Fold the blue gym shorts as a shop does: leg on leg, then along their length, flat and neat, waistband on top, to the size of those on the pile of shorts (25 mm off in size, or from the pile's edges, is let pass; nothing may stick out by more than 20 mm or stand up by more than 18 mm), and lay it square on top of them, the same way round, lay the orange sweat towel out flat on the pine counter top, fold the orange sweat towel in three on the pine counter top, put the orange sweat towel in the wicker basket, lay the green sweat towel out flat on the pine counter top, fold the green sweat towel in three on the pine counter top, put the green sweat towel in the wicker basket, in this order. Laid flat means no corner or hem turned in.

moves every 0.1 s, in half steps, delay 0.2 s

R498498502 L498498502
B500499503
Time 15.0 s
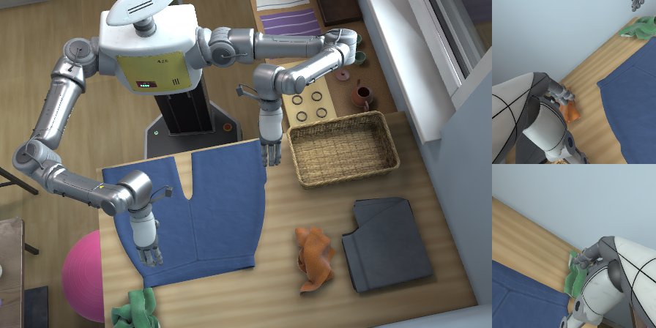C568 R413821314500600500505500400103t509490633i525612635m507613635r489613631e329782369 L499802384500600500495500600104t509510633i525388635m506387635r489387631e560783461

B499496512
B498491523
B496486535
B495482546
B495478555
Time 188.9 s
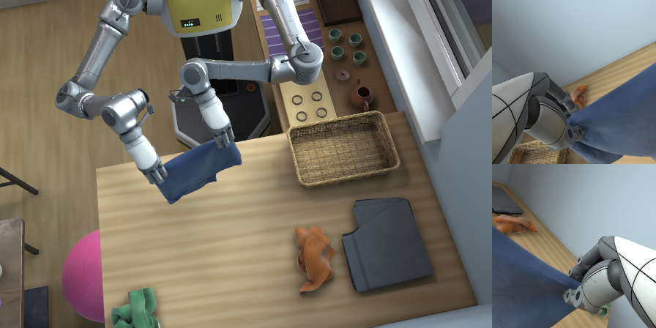C568 R416803363509598484550482415005t517539634i525560636m507562635r489557632e339807436 L462803390511598484451519585006t517460633i524438635m506437635r489441632e530774440

R481494496500486500500t502518494 L467494519500486500500t501486495e456452495
R481494496500486498500t502518494 L467494519500486500500t501486495e456456497
R483496497500486498500t502518494 L467496519500486500500t501486495e451456498
R484496499500486500500t502518494 L467496519500486500500t501486495e451460500
R484496499498486500500t502518494 L467496519500486500500t501486495e447464501
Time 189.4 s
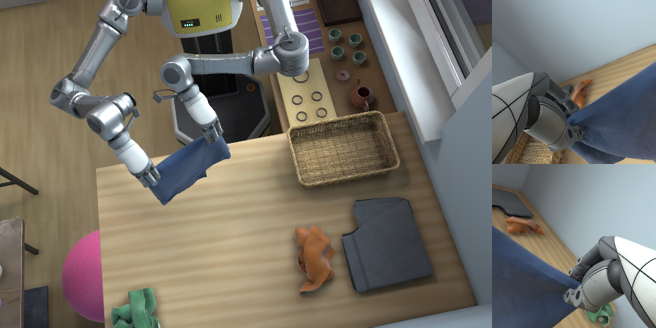C568 R410802361512598486561481423005t517540635i525560636m507562635r489557632e334805438 L452802394513598486439519577006t517460633i524438635m506438635r489441632e517757439

R485496499498486500500t502518494 L467496519500486500500t501486495e449468502
R485496499500486500500t502518494 L467494519500486500500t501486495e452470504
R488496500500486500500t502518494 L467496519500488500500t501486495e450474504
R488496502500486500500t502518494 L469496519500488500500t501486495e450472506
R488496502500486500500t502518494 L471496518500486500500t501486495e449468511
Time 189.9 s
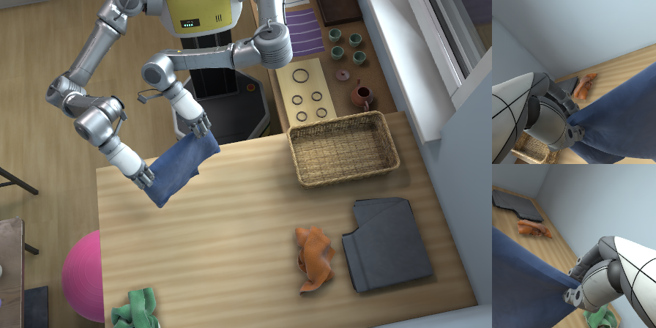C568 R406802360514598487571481432005t517540635i525560636m507562635r489556632e332804439 L442802399515598487429520568006t517460633i524438635m506438635r489441632e503748440

R488496502500486500500t502518494 L469496519500486500500t501486495e448468513
R488496500500488500500t502518494 L471496518500488500500t501486495e448468515
R490496502500488500500t502518494 L473496516500488500500t501486495e448466517
R492496502500488500500t502518494 L473496516500488502500t501486495e449468519
R493496504500488500500t502518494 L475496516500488500500t501486495e449472521
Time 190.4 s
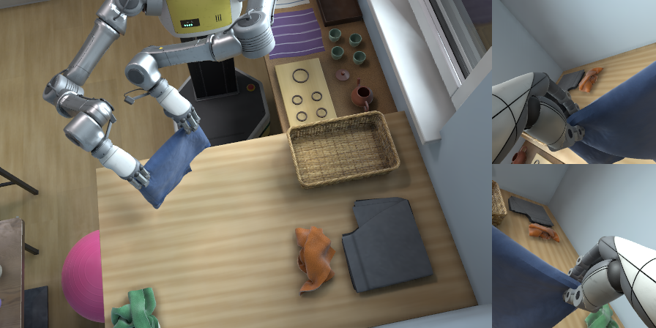C568 R402802360516598489578481440005t517540635i525560636m507562635r489556632e331803440 L435802402517598489422520560006t517460633i524438635m506438635r489441632e493740443

R493496504500488500500t502518494 L475496517500488500500t501486495e453478520
R493496504500490500500t502518494 L477496515500488500500t501486495e454488516
R495496503500490500500t502518494r500498500 L477496515500490500500t501486495e458492515
R495496503500490500500t502518494 L479498515500492500500t501486495e460494514
R496496503500492500500t502518494 L486496511500494500500t501486495e471496510
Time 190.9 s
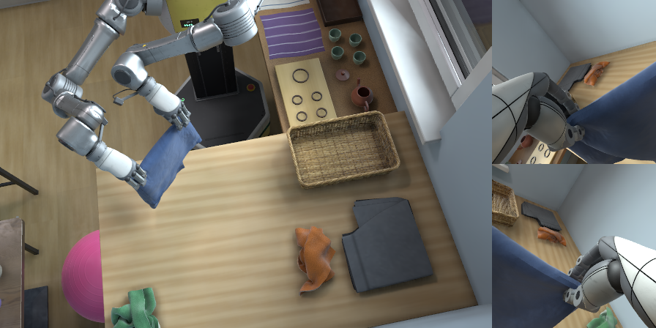C568 R400802360517598491584481449005t517540635i525560636m507562635r489556632e330801440 L427802406518598491416520550006t517460633i524438635m506438635r489441632e478732449

Rt502519494r500498499 Lt501486495e484502503
Rt502519494 Lt501486495
Rt502519493 Lt501486495
Rt502519493m499494498r500498499 Lt501486495
Rt502519493i498487496 L501498504t501486495
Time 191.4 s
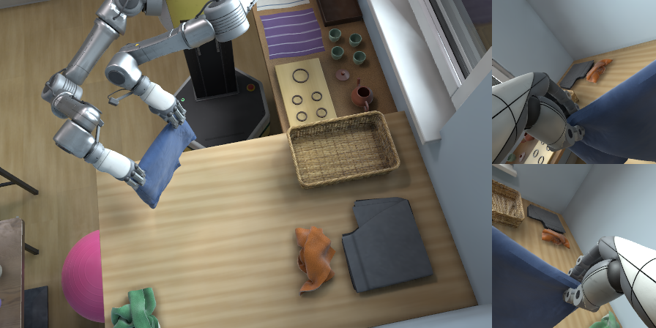C568 R399802360517598492586481452005t517540635i525560636m507562635r489556632e330801440 L425802407518598492414520548006t517460633i524438635m506438635r489441632e474731450

Rt502519493 Lt501486495
Rt502519493m500493497 Lt501486495
Rt502519493i498487495r500497500 Lt501486495
Rt502520493 Lt501486495
Rt502520493 Lt501486495
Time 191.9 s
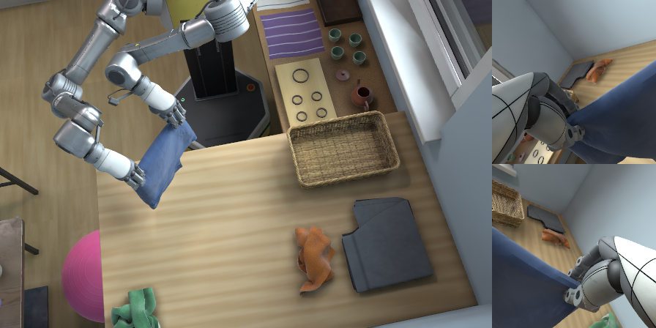C568 R399802360517598492586481452005t517539635i525560636m507562636r488556632e330801440 L425802407518598492415520548006t517460633i524438635m506438635r489441632e474731450

Rt502520493 Lt501486495
Rt502520493 Lt501486495
Rt502520493 Lt501486495
Rt502520493 Lt501486495
Rt502520493 Lt501486495
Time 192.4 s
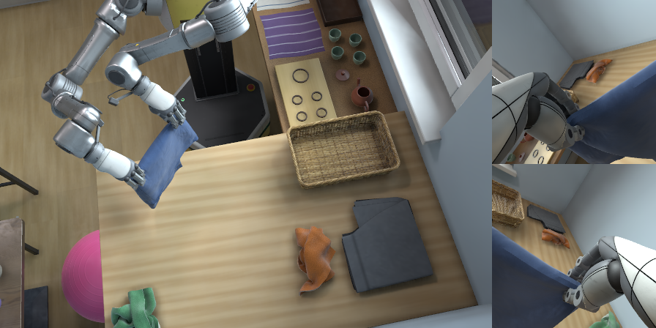C568 R399802360517598492586481452005t517539635i526559636m507562636r488555633e330801440 L425802407518598492415520548006t517460633i524438635m506438635r489441632e474731450

Rt502520493 Lt501486495
Rt502520493 Lt501486495
Rt502520493 Lt501486495
Rt502520493 Lt501486495
Rt502520493 Lt501486495
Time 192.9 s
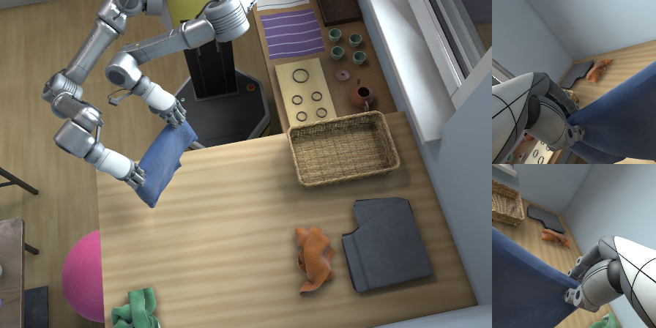C568 R399802360517598492586481452005t517539635i526559636m507562636r488555633e330801440 L425802407518598492415520548006t517460633i524438635m506438635r489441632e474731450

Rt502520493 Lt501486495
Rt502520493 Lt501486495
Rt502520493 Lt501486495
Rt502520493 Lt501486495
Rt502520493 Lt501486495
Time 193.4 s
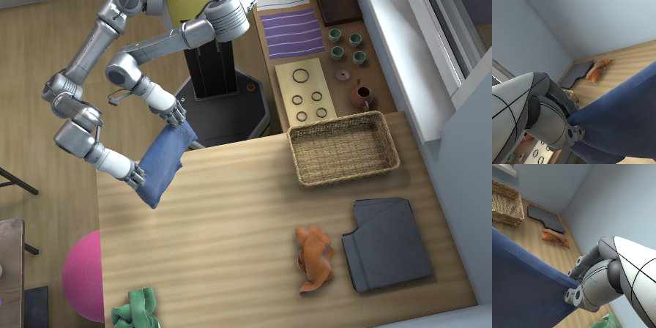C568 R399802360517598492586481452005t517539635i526559636m507562636r488555633e330801440 L425802407518598492415520548006t517460633i524438635m506438635r489441632e474731450

Rt502520493 Lt501486495
Rt502520493 Lt501486495
Rt502520493 Lt501486495
Rt502520493 Lt501486495
Rt502520493 Lt501486495
Rt502520493 Lt501486495
